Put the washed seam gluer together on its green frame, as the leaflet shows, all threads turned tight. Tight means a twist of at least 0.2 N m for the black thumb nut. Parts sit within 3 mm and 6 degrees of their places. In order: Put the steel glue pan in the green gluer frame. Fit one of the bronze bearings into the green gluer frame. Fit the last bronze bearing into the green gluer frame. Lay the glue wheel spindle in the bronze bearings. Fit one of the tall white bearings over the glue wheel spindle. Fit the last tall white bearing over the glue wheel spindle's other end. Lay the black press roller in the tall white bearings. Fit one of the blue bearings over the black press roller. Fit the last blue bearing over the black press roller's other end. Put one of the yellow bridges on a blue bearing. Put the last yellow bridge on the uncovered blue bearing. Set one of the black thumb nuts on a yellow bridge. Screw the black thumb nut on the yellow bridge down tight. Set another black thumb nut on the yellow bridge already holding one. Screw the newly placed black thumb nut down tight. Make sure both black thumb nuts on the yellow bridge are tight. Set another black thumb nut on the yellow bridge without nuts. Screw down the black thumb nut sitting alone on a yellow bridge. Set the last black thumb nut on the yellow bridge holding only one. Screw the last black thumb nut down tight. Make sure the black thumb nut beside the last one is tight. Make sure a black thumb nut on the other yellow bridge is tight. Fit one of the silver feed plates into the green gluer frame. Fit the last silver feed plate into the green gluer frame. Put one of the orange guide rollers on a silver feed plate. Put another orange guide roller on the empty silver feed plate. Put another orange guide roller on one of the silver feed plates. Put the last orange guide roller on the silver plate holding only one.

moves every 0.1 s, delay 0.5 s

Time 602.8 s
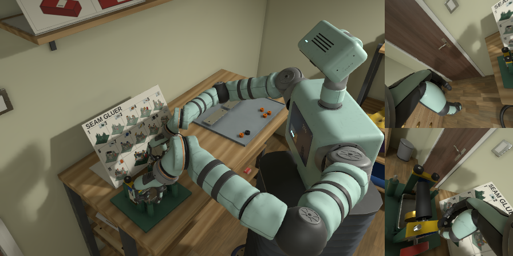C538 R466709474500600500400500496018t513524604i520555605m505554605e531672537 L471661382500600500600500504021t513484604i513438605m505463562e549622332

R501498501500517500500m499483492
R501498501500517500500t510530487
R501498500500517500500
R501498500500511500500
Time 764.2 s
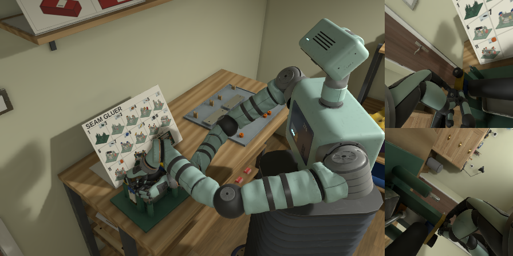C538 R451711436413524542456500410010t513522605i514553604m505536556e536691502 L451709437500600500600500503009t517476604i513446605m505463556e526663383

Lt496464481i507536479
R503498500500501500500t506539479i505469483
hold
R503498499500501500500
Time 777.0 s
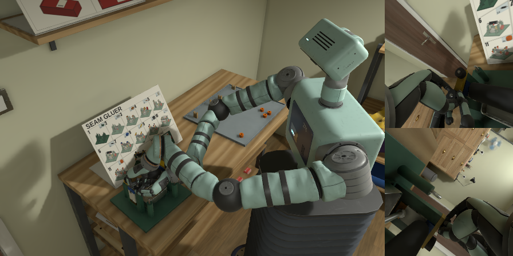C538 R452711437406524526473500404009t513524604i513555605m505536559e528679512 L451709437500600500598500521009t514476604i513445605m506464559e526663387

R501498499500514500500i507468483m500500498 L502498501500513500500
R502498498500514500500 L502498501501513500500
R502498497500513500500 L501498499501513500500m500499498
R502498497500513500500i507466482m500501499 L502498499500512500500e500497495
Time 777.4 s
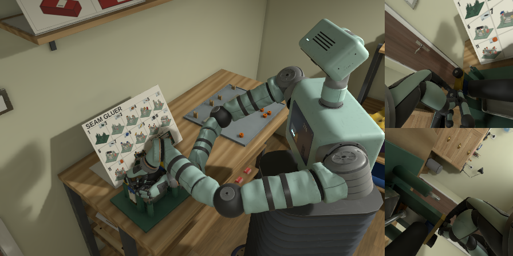C538 R451711436413524543456500410010t512523605i513554604m506536556e530683504 L451709437500600499600500502009t517476604i513445605m506464556e526664383

R503498497 L502498499500507501500
Lt498466482i507535480
R502498499500502500500 L501498500
Lt496468484i506533483m500499500
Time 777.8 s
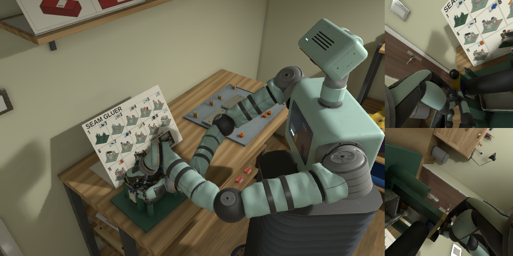C538 R451711437423524559439500420009t512524604i513554604m506536554e532685494 L451709437500600500598500482008t517475604i513446605m506463554e526664380

Lt495473488i505527487
Lt494474489i505527488
Lt494473488i505528487
R502498498500503500500 L501498499500503500500t496468485i506533483
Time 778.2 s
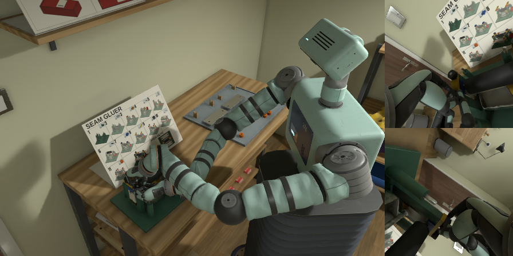C538 R451711437427524564434500425009t512524604i513555605m506537553e533685490 L451709437500600500597500476009t518475604i513446605m506463553e526663378

R502499498500507500500 L501498499500507500500t497465482i507535480
R501499497500510500500e501492476 L501498499500509500500
R501498497501511500500 L502498498500510500500
R501498498501511500500e501485472 L501498499500510500500
R501499498500511500500 L501498500500510500500
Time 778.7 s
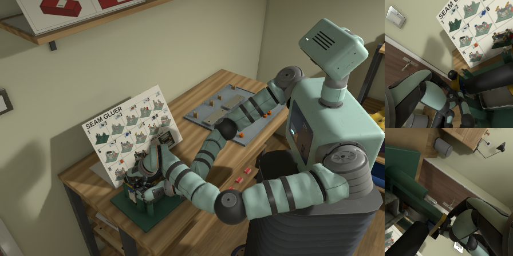C538 R451711437427524564434500425009t512524604i513555605m506537553e533685489 L451709437500600500597500476009t517476604i513445605m506462553e526663378

R501498499499509500500e502485474 L502498500500508500500
Lt496465481i507536479
R502498500500503500500
hold
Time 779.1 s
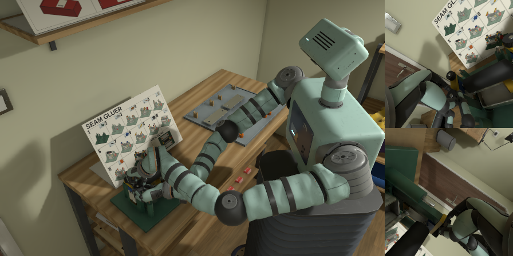C538 R451711436436524573425500434009t511524604i513555605m506537553e534681480 L451709437500600500593500463009t516476604i513445605m506462553e526663377

hold
hold
Rt504521493i503482494 Lt497481493i504520492
Rt500501500i500499500 Lt500501500i500501500
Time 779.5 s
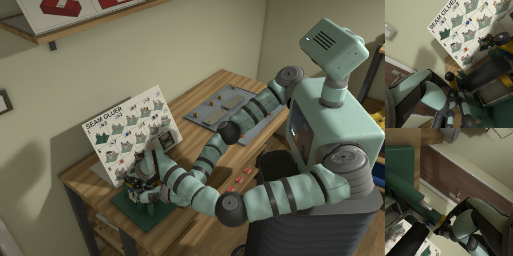C538 R451711436443524578419500441010t511523604i513554604m506537553e534678475 L451709437500600500589500455010t517476604i513445605m506462553e527663377

Rt500499500i500501500 Li500499500
Rt500499500i500502500 Lt499501500i499499500
Rt500499500i500502500 Lt499502500i500499500
Rt500498499i500502500 Li500499500
R501498502t501493499i500507500m500499503 Lt498508500i500494500m500501503
Rt501495499i500507500m500500505 Lt497507500i501493500m500502506
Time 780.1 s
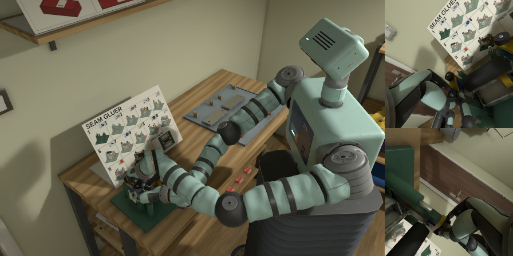C538 R451711436443524579419500442013t511521605i513555605m506537553e535678474 L451709437500600500590500455012t517477604i513444605m506462553e527663377

Rt501498500i500504500m500500505 Lt497504500i500496500m500502506
Ri500500501m500500505 Li501500500m499500505
R502497501500495500500i500499500m500500504 L501499501500496500500i500502500m499500504
R502498502500488500500m500500503e489505531 L501499501500488500500
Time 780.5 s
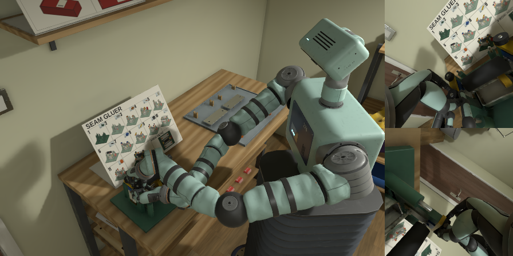C538 R451711436444524579418500442016t511519604i512558605m506537553e535678474 L451709437500600500589500455015t516479604i512441605m506462553e527663377

R503499504500483500500t501501500 L501498501500483500500m500500502
R503498505500482500500m500500501 L502498502500482500500
R503498504500481500500 L502498502499482500500
R503498503500481500500 L501498500499482501500
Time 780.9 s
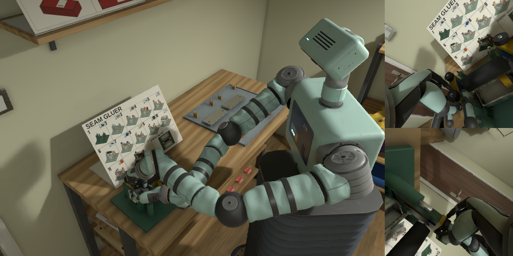C538 R451711436443524579419500441022t512515604i512563605m506537560e534679476 L451709437500600500590500456022t513484604i513436605m505464560e527663377

R502498503500481500500 L501498499500481501500
R502498503500481500500 L502498500500481500500
R502499503500482500500e492484527 L502498500500482500500
R502499503500482500500 L502498501500482500500
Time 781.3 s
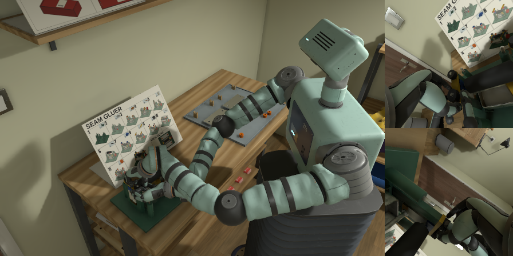C538 R451710436425524562436500423021t513516604i513563605m506537562e529680494 L451709437500600500598500480021t513484604i513437605m505464562e526663380

R501498502499485500500 L501498500500486500500
R501498502 L501498500500493500500
hold
hold
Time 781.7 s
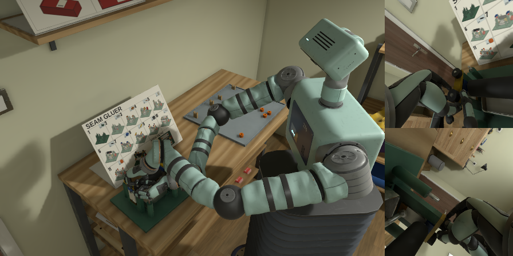C538 R452711437411524538461500408021t513516604i513563605m506537562e526675508 L451709437500600500600500508021t513484604i513437605m505464562e526663385

Rt500504500i500496500 Lt499496500i500505500
hold
Rt500504500i500496500 Lt500496500i500506500
Rt500504500i500496500 Lt500496500i500506500
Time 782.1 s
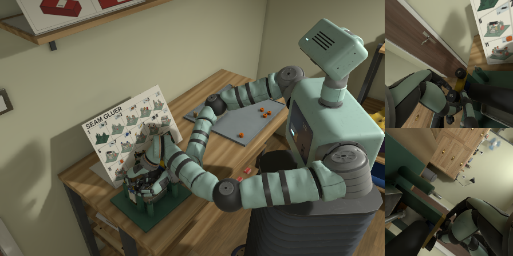C538 R452711437406524523476500403021t513516604i513563605m506537562e525672513 L451709437500600500597500525021t513484604i513437605m505464562e526663388

Ri500496500 Lt500496500i500506500
Rt500503500i500498500 Lt500496500i500501499
Rt500504500i500501500 Lt500495499i501508498
Rt500506499i501493499 Lt502480494i504523492m500500498
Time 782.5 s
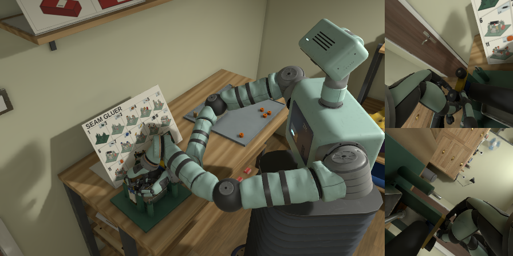C538 R452711437406524523476500403016t513519604i513560605m506537562e525672513 L451709437500600500597500525016t513481604i513441606m505464562e526663388

Rt502520493i504478492m500500498 Lt504468486i507534483m500500497
Rt504532485i506466484m500500497 Lt504464482i506537478
R501498499500503500500t504535482i506465481 L502498501500503500500t504464481i506537478m500500497
R501499498500508500500t505536481i506465480m500500497 L502498500500509500500
R501498498500511500500 L502498500500512500500m500500497
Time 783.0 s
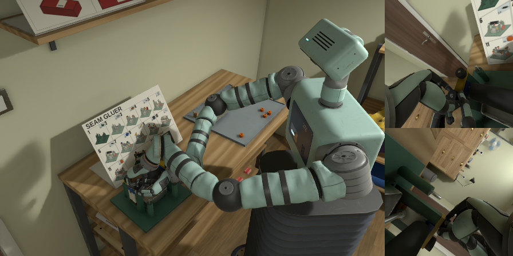C538 R452711437406524523476500403012t513522605i513558605m506537562e525672513 L451709437500600500597500525011t513478604i513444605m505464562e526663388

R501498498500513500500i507465481m500500497 L502498500500512500500t504465482e500497491
R500498498500513500500i507466481 L502498500500513500500
R500498499500513500500 L502498501500513500500t501465482m500500498
R501498499500514500500i507468482m500500498 L502498502500513500500
